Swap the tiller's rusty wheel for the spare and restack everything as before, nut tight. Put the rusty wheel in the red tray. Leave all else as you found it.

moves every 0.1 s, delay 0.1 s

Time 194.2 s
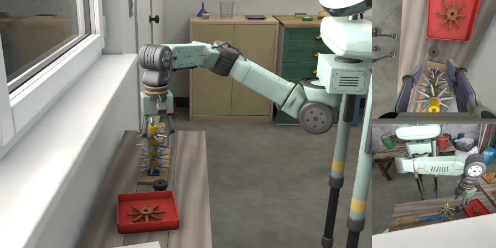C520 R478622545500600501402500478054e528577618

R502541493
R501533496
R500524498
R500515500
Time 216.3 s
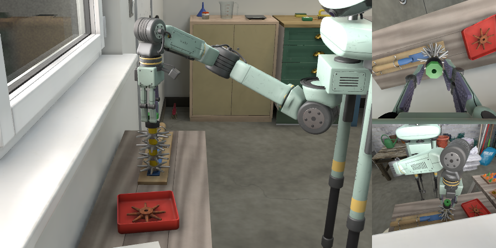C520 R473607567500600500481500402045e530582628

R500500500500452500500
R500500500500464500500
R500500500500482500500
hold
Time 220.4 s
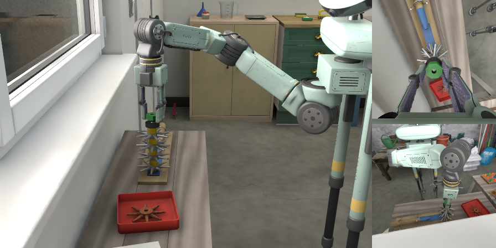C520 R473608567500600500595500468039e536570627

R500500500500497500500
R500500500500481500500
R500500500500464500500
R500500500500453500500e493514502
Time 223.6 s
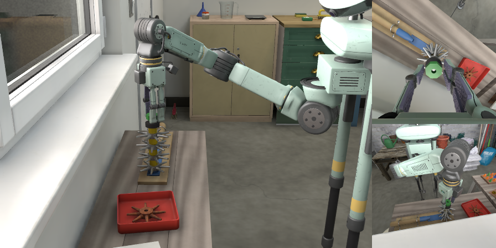C520 R473608567500600500552500415045e529585627

hold
R500501500500501500483
R500500500500505500500
R500500500500521500500
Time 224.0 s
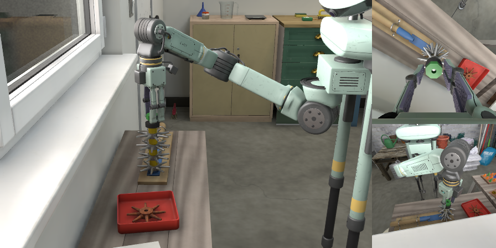C520 R473608567500600500552500415042e529585627

R500500500500537500500
R500500500500548500500
R500500500500552500500
R500500500500554500500
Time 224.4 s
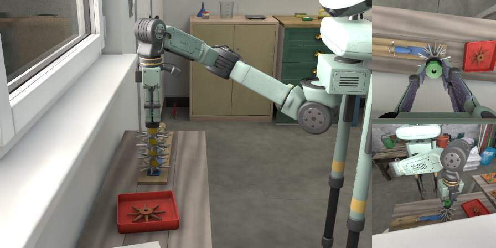C520 R473608567500600500496500400034e530583628

R500500500500554500504
R500500500500555500500
R500500500500556500500
R500500500500555500500
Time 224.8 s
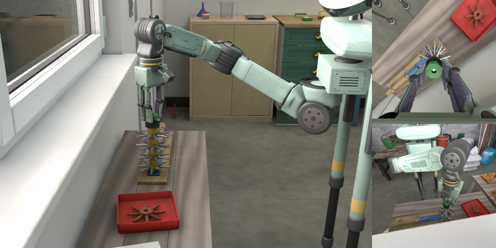C520 R473608567500600500425500434034e532578628

R500500500500555500500
R500500500500553500500
R500500500500555500500e504493500
R500500500500554500500e502497500
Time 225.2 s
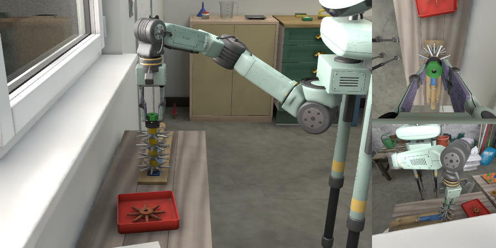C520 R473608567500600500401500511034e534574628

R500500500500555500500e502498500
R500501500500556500500e500502501
R500501500500555500500
R500501500500555500500e500501501
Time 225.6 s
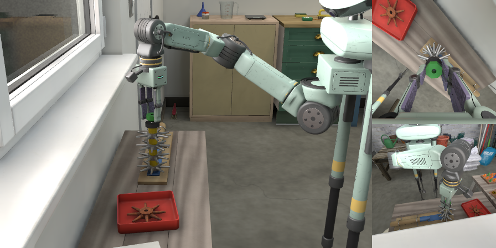C520 R473608567500600500441500580034e535573627

R500501500500555500500
R500501500500554500500e500502501
R500501500500555500500e500503502
R500501500500556500500e501500501
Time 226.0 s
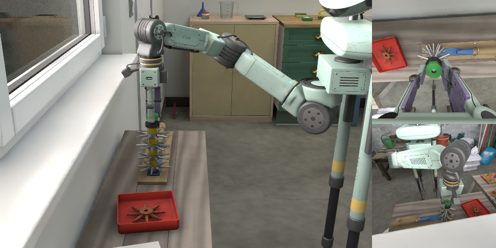C520 R473608567500600500519500598034e535572627

R500501500500554500500e499502501
R500501500500555500500
R500500500500555500500e500502501
R500500500500555500500
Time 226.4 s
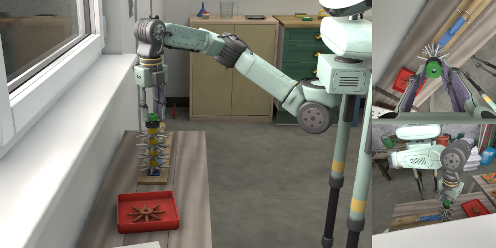C520 R473608567500600500585500552034e535572627

R500500500500554500500
R500500500500547500500e505492500
R500500500500537500500
R500500500500522500500
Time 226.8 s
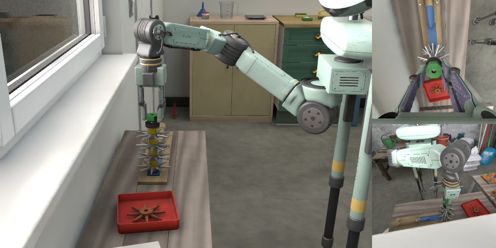C520 R473608567500600500599500487034e536570627

hold
R500500500500501500500
hold
R500500500500500500510
hold
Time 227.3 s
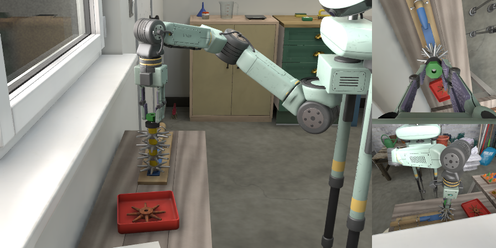C520 R473608567500600500595500468034e537569627

hold
hold
R500500500500497500500
R500500500500481500500
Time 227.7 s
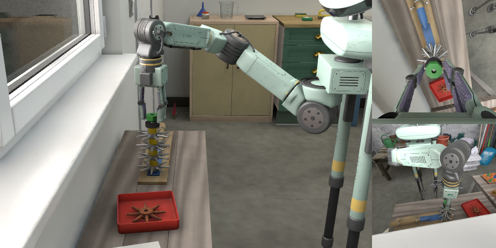C520 R473608567500600500595500468044e537569627

R500500500500464500500
R500500500500452500500
R500501500500447500500
R500501500500446500500
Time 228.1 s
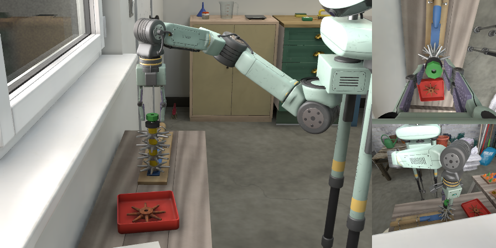C520 R473608567500600500599500515044e535572628

R500500500500446500500
R500500500500445500500
R500500500500445500500
R500500500500445500500
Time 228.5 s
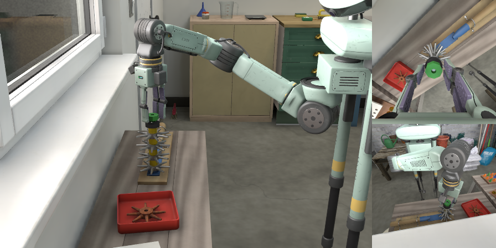C520 R473608567500600500557500582044e533577628

R500500500500445500500
R500500500500445500500e494513499
R500500500500445500500e497506499
R500501500500446500500e501499500
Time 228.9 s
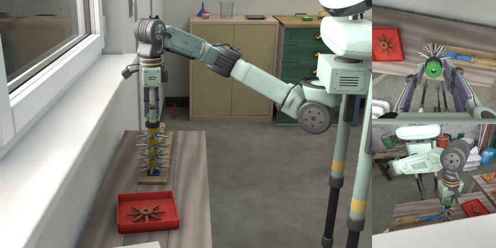C520 R473608567500600500478500597044e530582628

R500500500500446500500
R500500500500445500500e500500500
R500500500500445500500e501497501
R501499500500445500500
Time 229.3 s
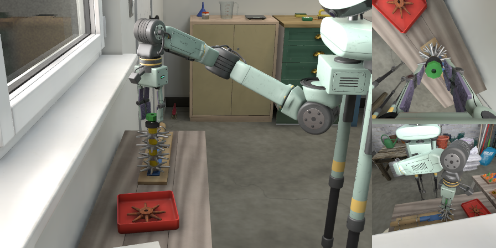C520 R473608567500600500413500550044e530582628

R500500500500446500500e499503500
R500501500500446500500e502498501
R500500500500447500500
R500500500500446500500e499502499
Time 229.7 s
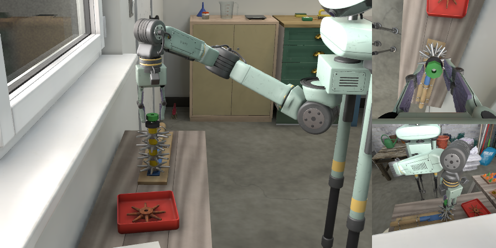C520 R473608567500600500405500470044e530582628

R500501500500445500500e502497501
R500499500500444500500
R500499500500445500500e499502500
R500501499500445500500e502497500
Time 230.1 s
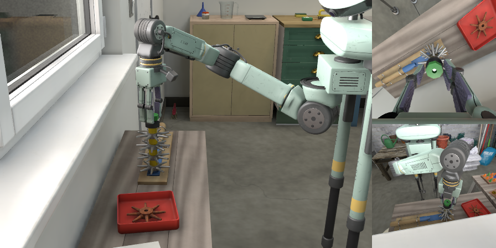C520 R473608567500600500448500415044e530582628

R500500500500447501500
R500499500500452500500
R500501500500461500500
R500501500500477500500
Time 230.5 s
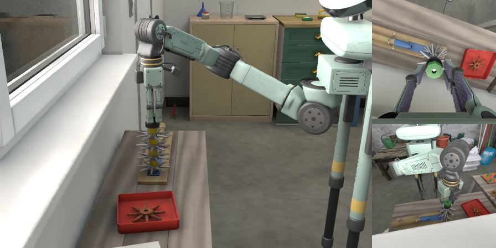C520 R473608567500600500533500406044e530583628

hold
hold
hold
R500500500500501500483
R500500500500505500500
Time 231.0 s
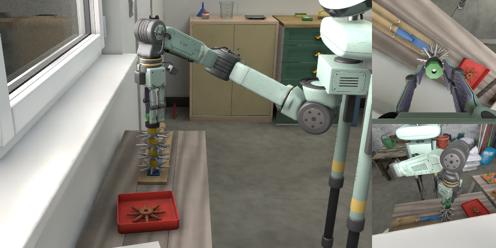C520 R473608567500600500551500414044e529584628

R500500500500520500500
R500500500500537500500
R500500500500547500500
R500500500500552500500
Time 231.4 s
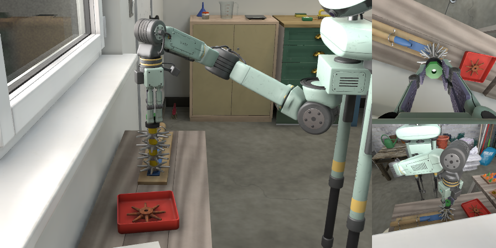C520 R473608567500600500524500403035e530583628

R500500500500554500500
R500500500500555500504
R500500500500555500500
R500500500500555500500e508485500
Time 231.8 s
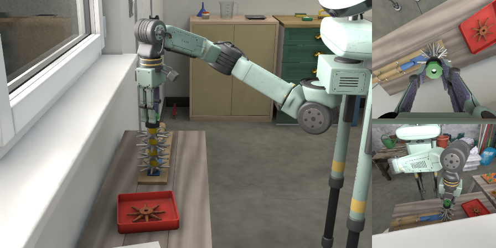C520 R473608567500600500447500415034e532579628

R500500500500555500500
R500500501500554500500
R500500501500553500500e501497499
R500500501500554500500
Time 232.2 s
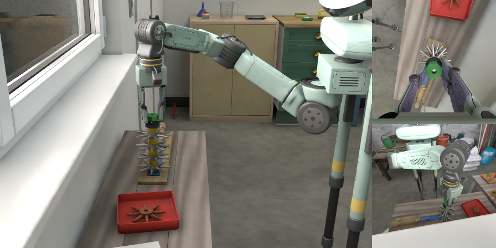C520 R473608567500600500402500482034e535573628

R500500500500554500500e499501500
R500500500500554500500e498502500
R500500500500554500500e501499500
R500500501500554500500e500501500
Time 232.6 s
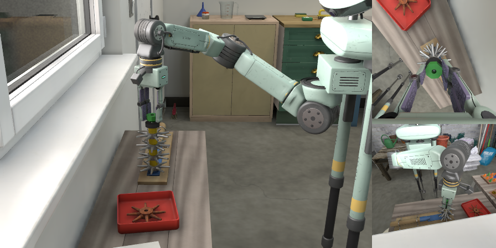C520 R473608567500600500420500560034e535573628

R500500501500554500500e500502501
R500500500500555500500e498503500
R501500500500556500500
R501500500499555500500e500501501
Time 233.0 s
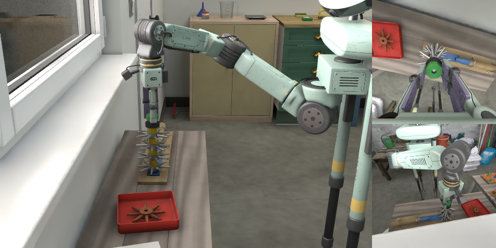C520 R473608567500600500489500599034e535573628

R501500500499553500500e500502502
R500500500500554500500e499502501
R500500500500555500500e500501501
R500500500499556500500e501499501
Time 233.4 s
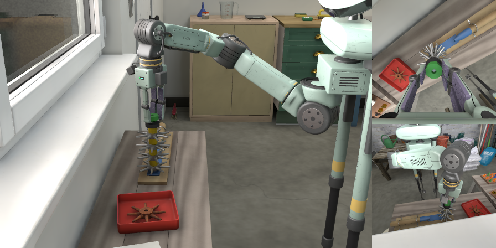C520 R473609567500600500565500576034e535573628

R500500500500554500500e500501500
R500500500500553500500
R500500500500547500500
R500499500500538500500
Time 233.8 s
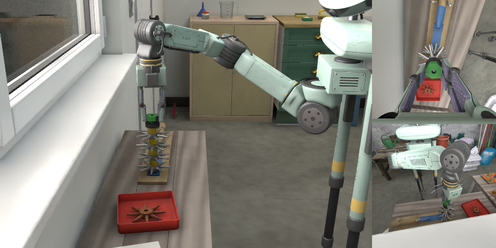C520 R473609567500600500599500513034e535572628

R500499500500522500500
R500499500500507500500
hold
hold
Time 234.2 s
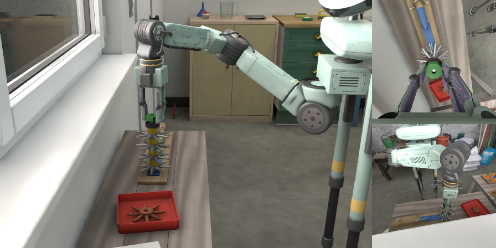C520 R473609567500600500595500468034e537570627

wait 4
R500498500500500500510
hold
hold
hold
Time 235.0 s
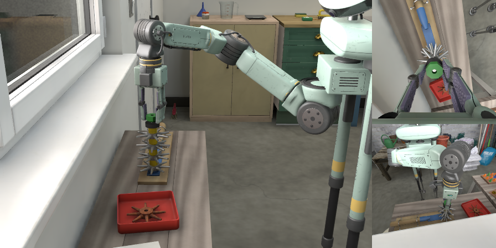C520 R473608567500600500595500468042e537570627

R500501500500490500500
R500501500500472500500
R500500500500458500500e492513502
R500500500500449500500
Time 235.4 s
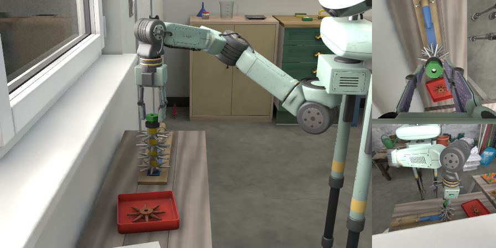C520 R473608567500600500599500486044e536571627

R500501500500447500500
R500501499500446500500
R500500499500446500500
R500500500500445500500
